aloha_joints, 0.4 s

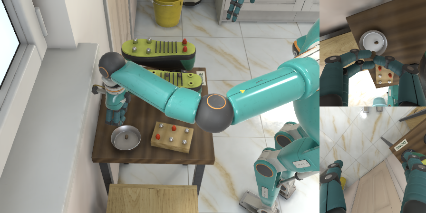R joints 115 44 -64 104 103 -99 -2, 420 -16 260, 0 0 -100, 0 100 0, 126, tips 0 -75 146, 12 74 147, -12 74 147. L joints 54 89 -30 71 -89 91 -73, 473 588 131, 0 0 -100, 35 -94 0, 0, tips 0 10 130, 12 -11 132, -12 -3 129. Torso joints 425. Base. Camera -38 994 971, 41 -48 -77, -76 -65 1
[0.940, 1.559, -0.527, 1.243, -1.558, 1.587, -1.268, 0.00, 0.000, 0.010, 0.130, 0.012, -0.011, 0.132, -0.012, -0.003, 0.129, 2.014, 0.763, -1.125, 1.816, 1.803, -1.736, -0.038, 1.00, 0.000, -0.075, 0.146, 0.012, 0.074, 0.147, -0.012, 0.074, 0.147, 0.425, 0.000, 0.000, 0.000]

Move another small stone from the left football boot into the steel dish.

[0.862, 1.477, -0.563, 1.208, -1.599, 1.456, -0.905, 0.00, 0.000, 0.006, 0.127, 0.012, -0.003, 0.128, -0.012, -0.003, 0.129, 2.014, 0.763, -1.125, 1.816, 1.803, -1.736, -0.039, 1.00, 0.000, -0.075, 0.146, 0.012, 0.074, 0.147, -0.012, 0.074, 0.147, 0.425, 0.000, 0.000, 0.000]
